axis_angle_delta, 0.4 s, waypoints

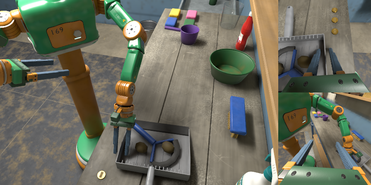R 315 -73 300, -29 84 -45, 94 35 5, 80. L 527 23 25, 45 -36 -82, -62 -79 1, 30. Camera 878 -62 691, -62 30 -72, 47 88 -4

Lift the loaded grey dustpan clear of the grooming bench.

right position: 0.0 0.0 0.0
left position: 0.0 0.0 -0.2; rotation: -0.36 -0.75 0.56 0.7
